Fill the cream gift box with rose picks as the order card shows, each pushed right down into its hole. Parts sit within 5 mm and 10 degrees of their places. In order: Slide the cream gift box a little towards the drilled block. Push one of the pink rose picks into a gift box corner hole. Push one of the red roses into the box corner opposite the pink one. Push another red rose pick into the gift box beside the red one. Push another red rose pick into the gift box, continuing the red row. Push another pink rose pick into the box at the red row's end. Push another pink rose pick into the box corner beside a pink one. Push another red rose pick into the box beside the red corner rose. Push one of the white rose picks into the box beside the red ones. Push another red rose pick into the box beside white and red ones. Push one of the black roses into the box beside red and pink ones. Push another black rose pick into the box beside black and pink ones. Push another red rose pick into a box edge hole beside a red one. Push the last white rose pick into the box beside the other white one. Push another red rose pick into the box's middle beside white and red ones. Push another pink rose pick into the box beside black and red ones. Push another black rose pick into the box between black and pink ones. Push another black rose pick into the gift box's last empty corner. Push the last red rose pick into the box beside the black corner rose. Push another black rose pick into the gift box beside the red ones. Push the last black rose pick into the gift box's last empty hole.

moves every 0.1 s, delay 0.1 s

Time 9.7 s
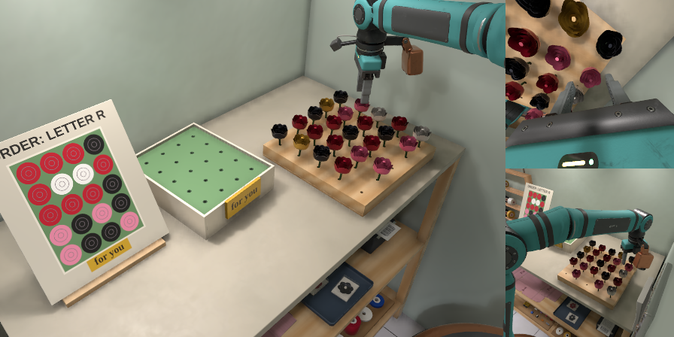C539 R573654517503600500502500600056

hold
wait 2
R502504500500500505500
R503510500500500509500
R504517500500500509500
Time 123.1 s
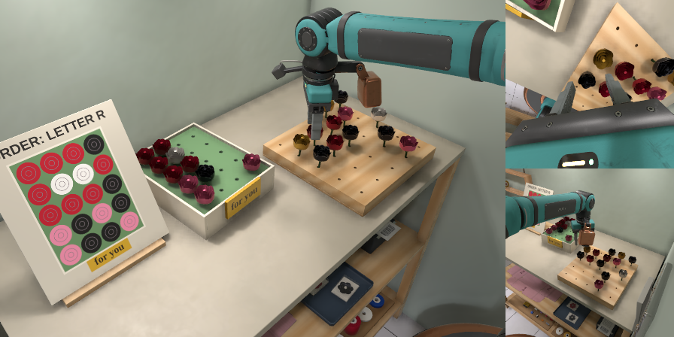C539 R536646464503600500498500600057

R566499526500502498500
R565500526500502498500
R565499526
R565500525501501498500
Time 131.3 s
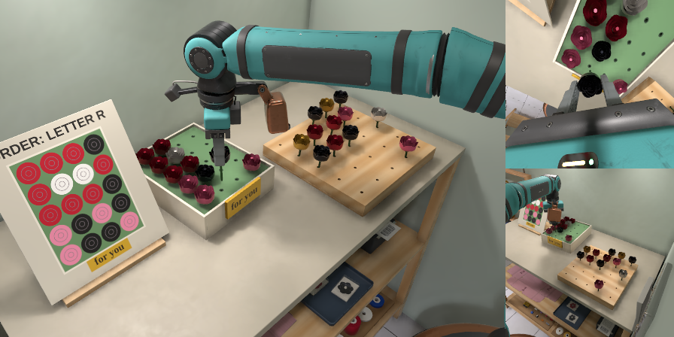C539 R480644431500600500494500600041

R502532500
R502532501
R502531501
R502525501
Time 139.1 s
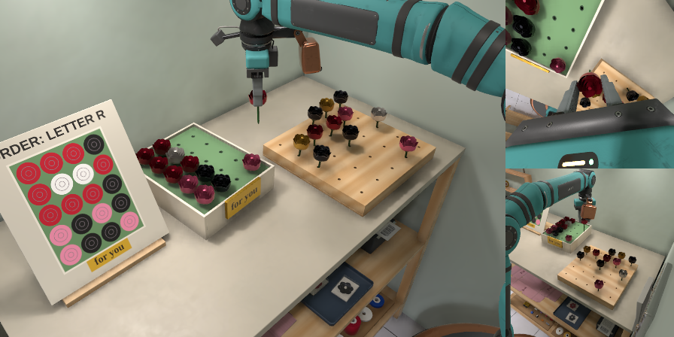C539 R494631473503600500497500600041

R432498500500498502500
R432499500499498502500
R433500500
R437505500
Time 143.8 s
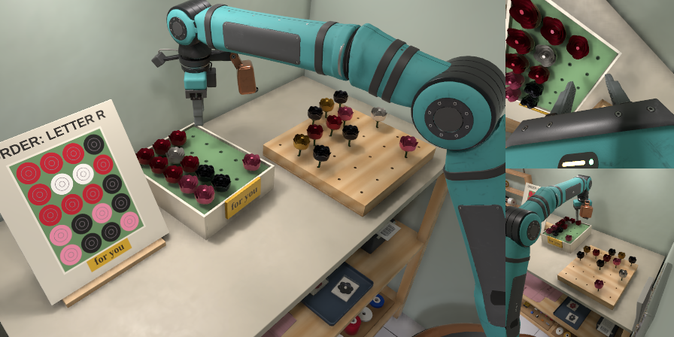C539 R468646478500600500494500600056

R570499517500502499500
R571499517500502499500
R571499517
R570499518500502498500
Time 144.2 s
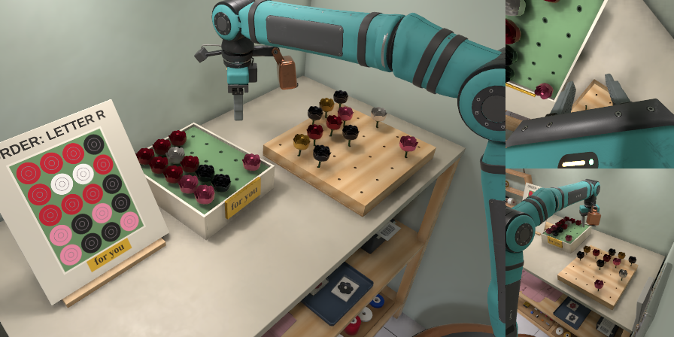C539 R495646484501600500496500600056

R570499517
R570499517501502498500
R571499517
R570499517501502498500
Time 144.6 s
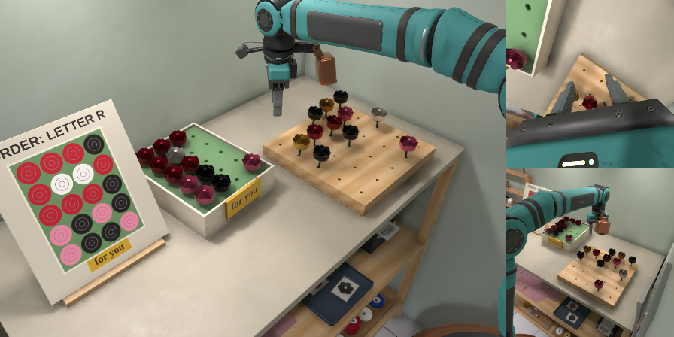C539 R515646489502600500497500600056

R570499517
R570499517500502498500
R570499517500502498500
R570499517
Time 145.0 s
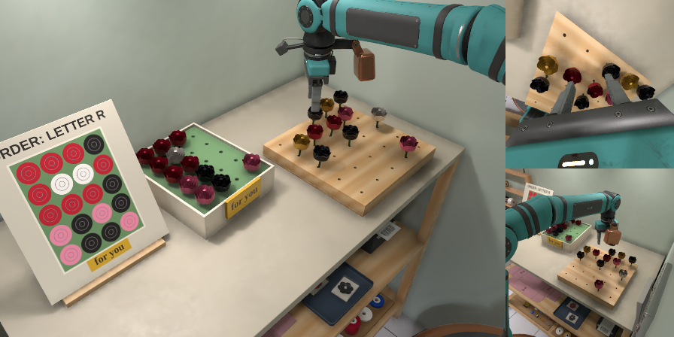C539 R542647495503600500500500600056

R569499517
R570499517500501498500
R569500517
R566505516
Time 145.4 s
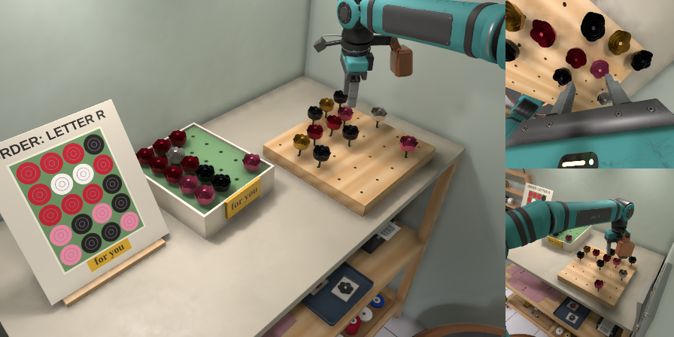C539 R566647501504600499501501600056

R559511514501501499500
R543517511
R526520506
R511515502
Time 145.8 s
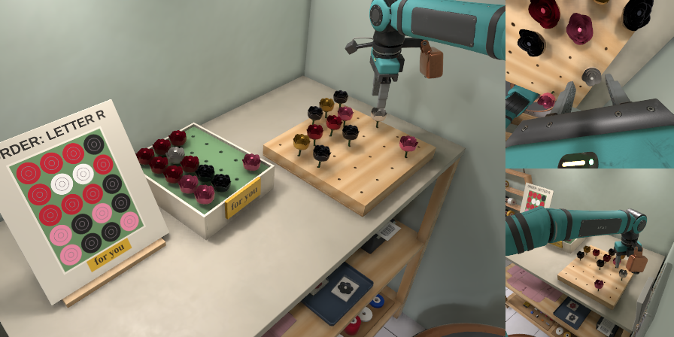C539 R583652505505600500502500600056

R504508500
hold
R500499499500500500500
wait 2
R500503499
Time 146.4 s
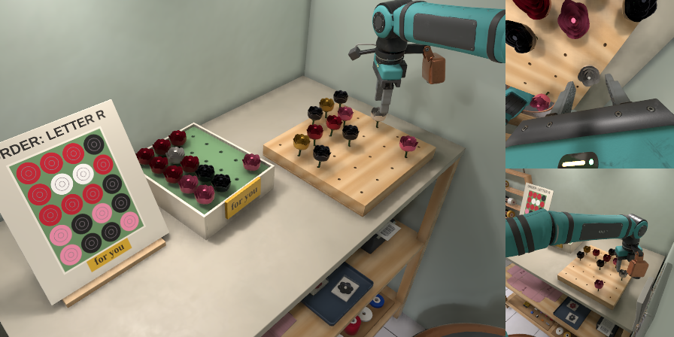C539 R584654505505600500502500600056

R500509499
R500516499
R500520499
R500517499
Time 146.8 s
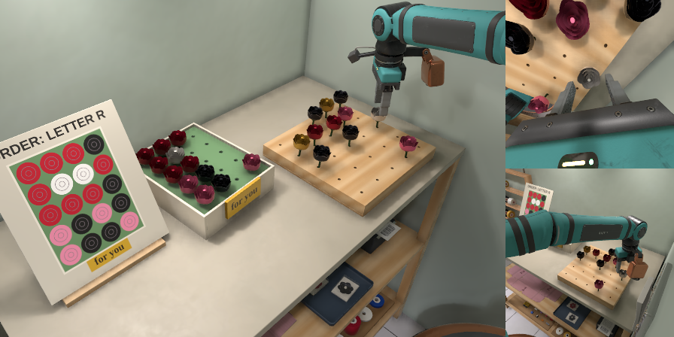C539 R583657505505600500502500600056

R500511499
hold
hold
hold
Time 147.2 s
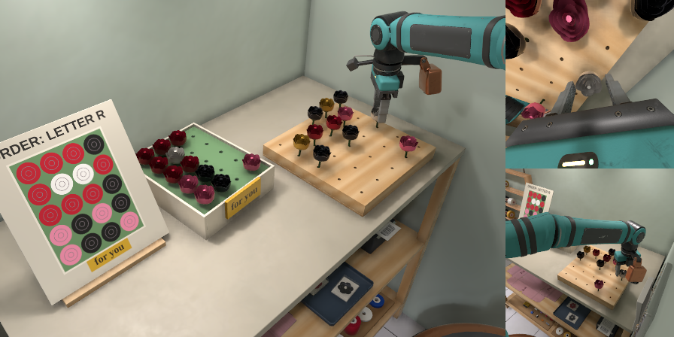C539 R583662505505600500502500600056

R500499499500500500482
hold
hold
hold
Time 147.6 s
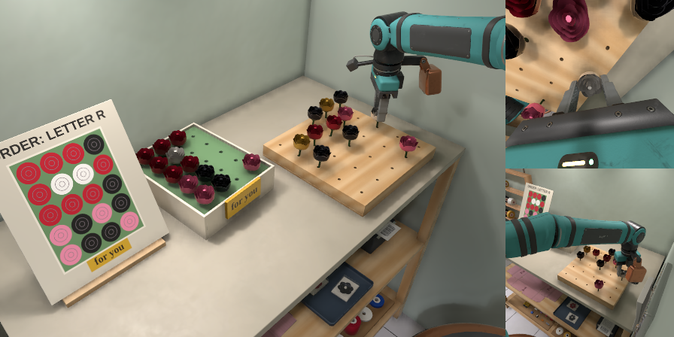C539 R583662505505600500502500600041

hold
R500499499500500500496
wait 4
R499499498
hold
hold
R499491498
R499480498
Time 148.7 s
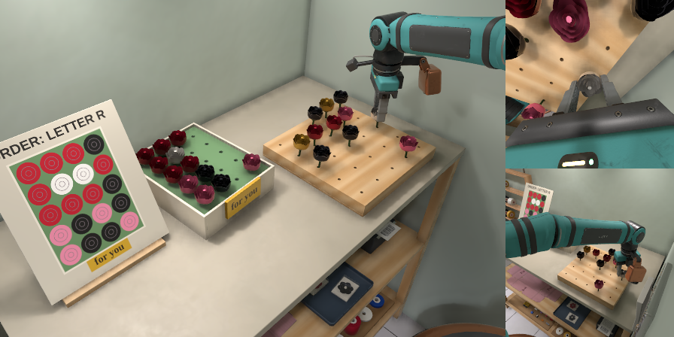C539 R583662505505600500502500600041

R499462498
R498448498
R492440496
R482439492
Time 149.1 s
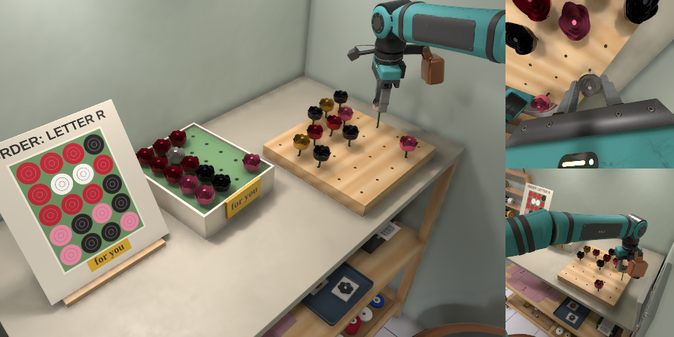C539 R583650505505600500502500600041

R467448487
R454461483
R444477480500499501500
R439489478
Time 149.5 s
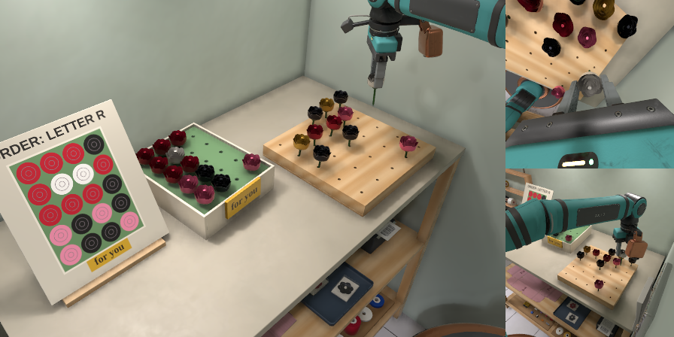C539 R574634502505600500502500600041

R437496477500498502500
R436498477
R436499477500498502500
R436499477
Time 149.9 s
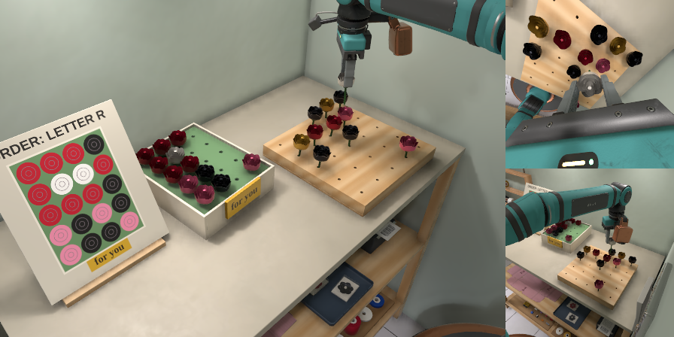C539 R550632494504600500500500600041

R436499477500498502500
R436499477
R436499477499498502500
R436499477499498502500
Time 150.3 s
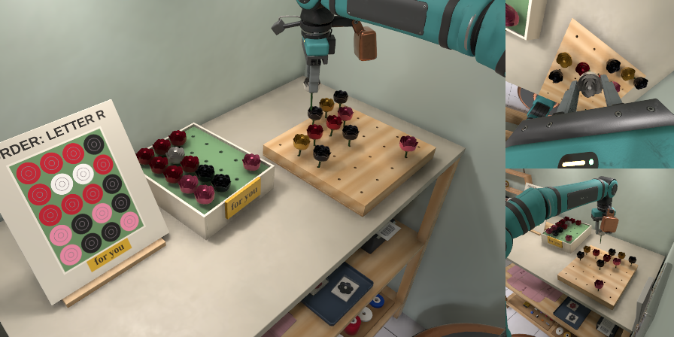C539 R528631487503600501498500600041

R436499477
R436499477500498502500
R437499478
R437499478500498502500
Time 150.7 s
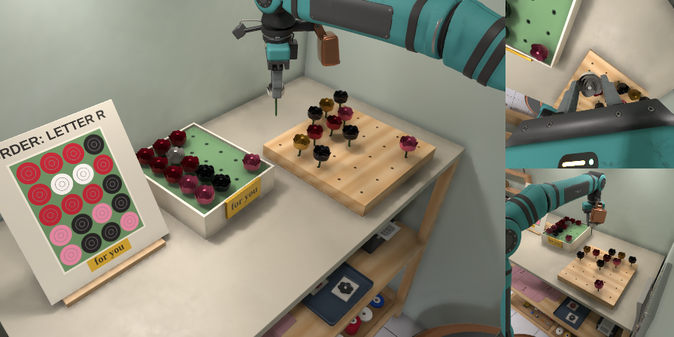C539 R506631480502600500496500600041

R437499478
R437499477
R437499477500499501500
R438500478
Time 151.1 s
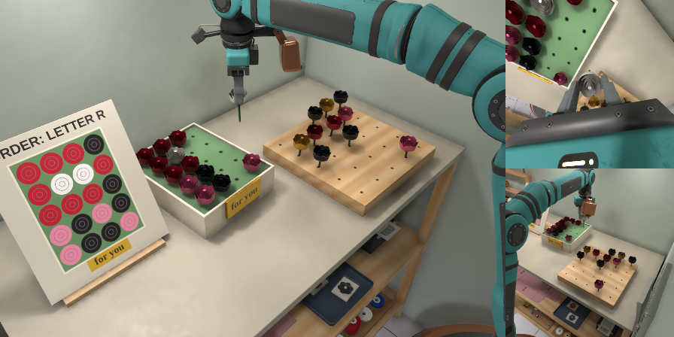C539 R484631473501600500495500600041

R442505479
R448511482
R463518487
R479519492
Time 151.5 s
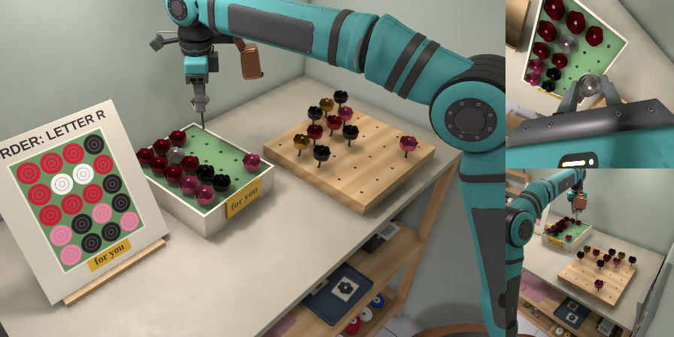C539 R466633467501600500494500600041

R493514497
hold
hold
hold
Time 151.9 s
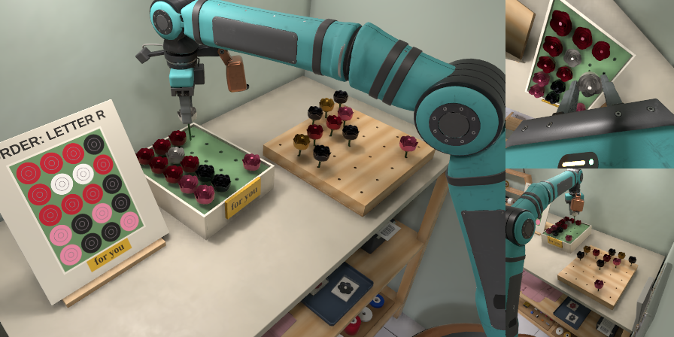C539 R460639465500600500494500600041

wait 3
R502498500
R503498501
hold
hold
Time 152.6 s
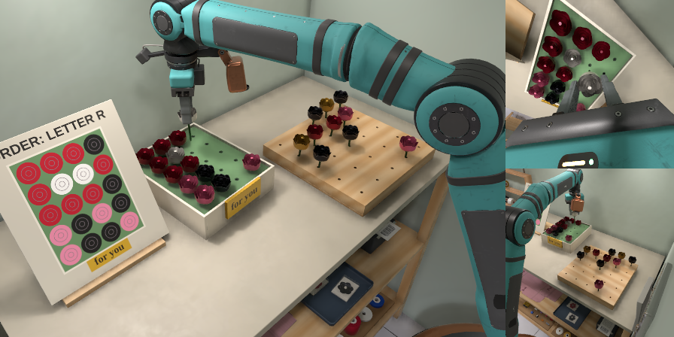C539 R460639465500600500494500600041

hold
R501505500
R501513501
R501521501
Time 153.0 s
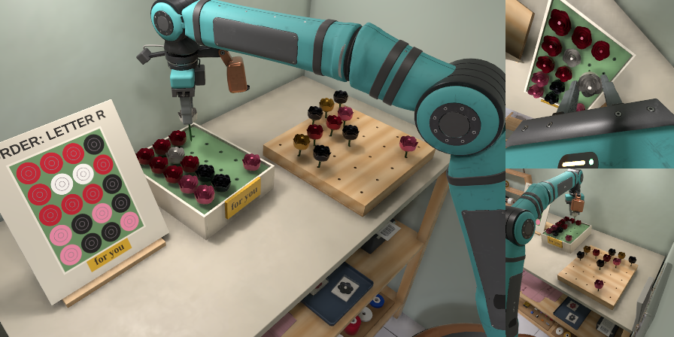C539 R460640466500600500494500600041

R502525501
R502529500
R503531500
R503532499
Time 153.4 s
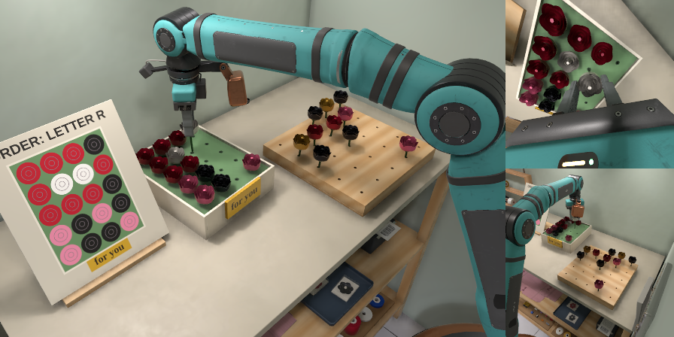C539 R461650466500600500494500600041

R503531499
R503525499
R502519500
R502510500
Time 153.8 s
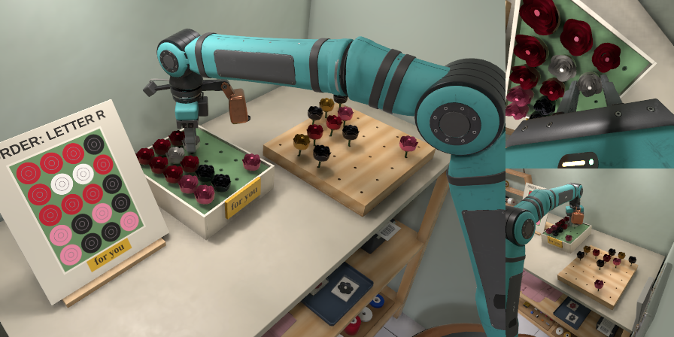C539 R461659466500600500494500600041

hold
hold
R502501500500499500515
hold
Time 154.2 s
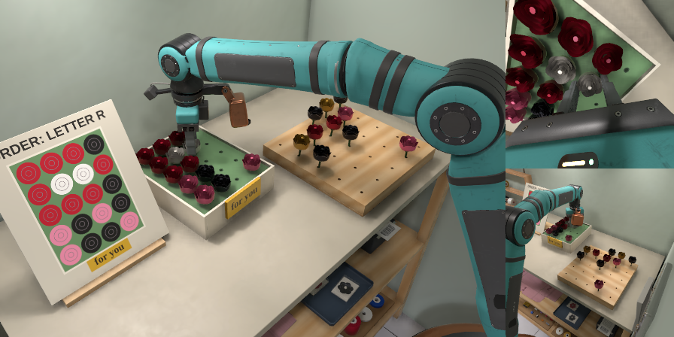C539 R461661466500600500494500600044

hold
hold
hold
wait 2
R501489500
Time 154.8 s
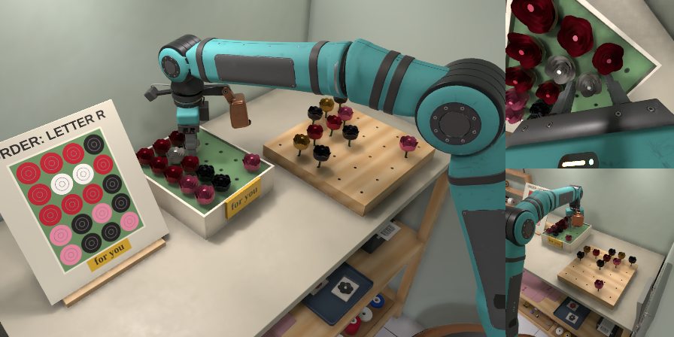C539 R461662466500600500493500600056

R501480500
R504468501
R510462502
R526464506
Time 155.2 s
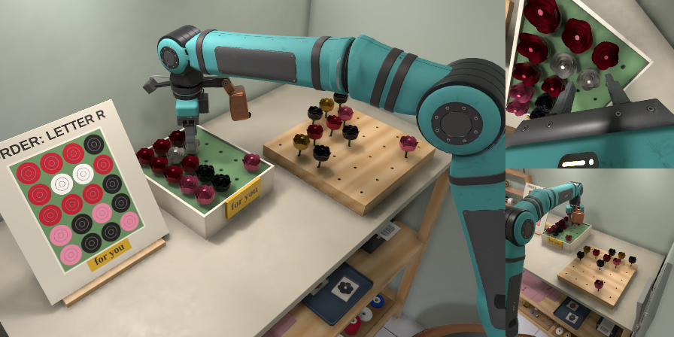C539 R462655466500600500493500600056

R542472510500501500500
R556483513
R562491515500502499500
R565496515500502499500
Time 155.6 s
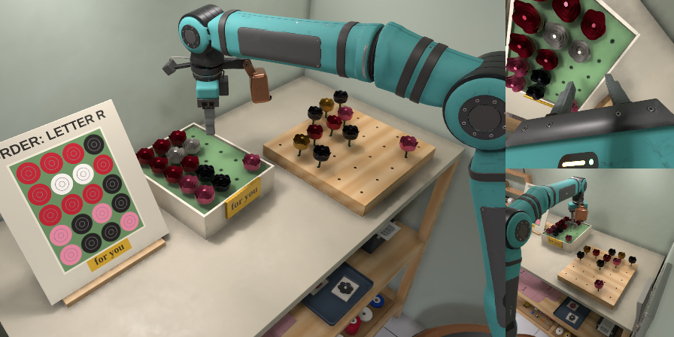C539 R478646470500600500494500600056

R565498515500503498500
R566499515500503498500
R566499516500503498500
R566500516500503498500
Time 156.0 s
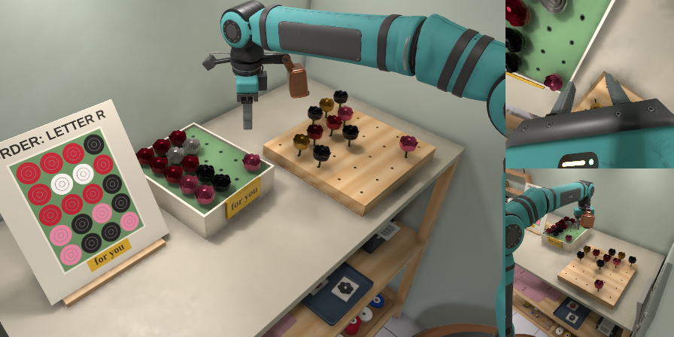C539 R500646475502600500498500600056

R566499516500503498500
R565500516500503498500
R565501516501502498500
R561506514501502498500
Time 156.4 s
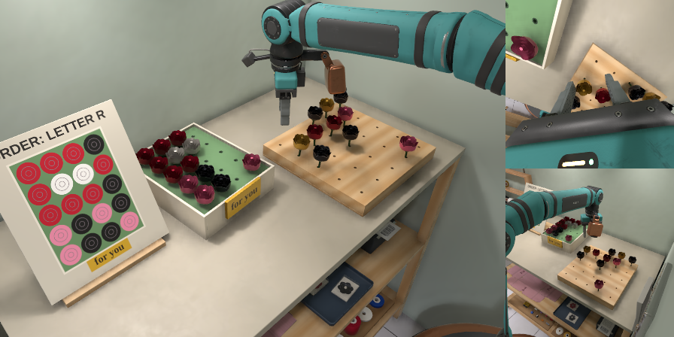C539 R522647480503600500501500600056

R554512512
R538518508
R523520505
R510514502
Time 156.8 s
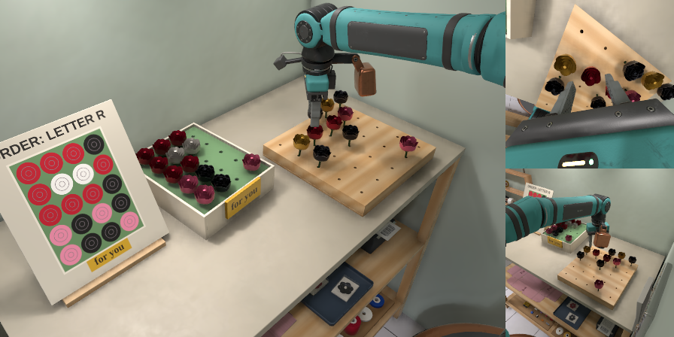C539 R536651483504600500502500600056

R504507500
hold
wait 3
R500499499
R499499499
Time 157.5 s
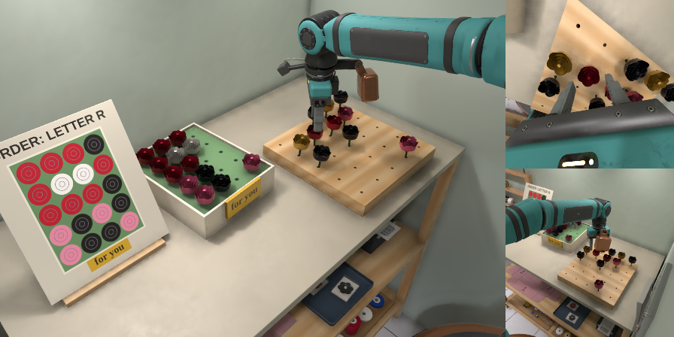C539 R538654483505600500502500600056

hold
hold
hold
R500504499
R499509499
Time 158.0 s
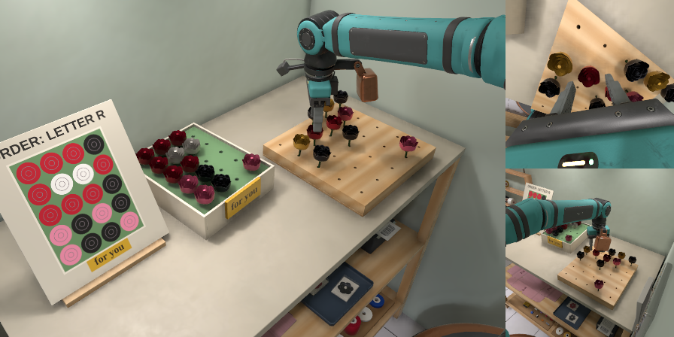C539 R538654483505600500502500600056

R499516499
R500519499
R500517499
R500510499
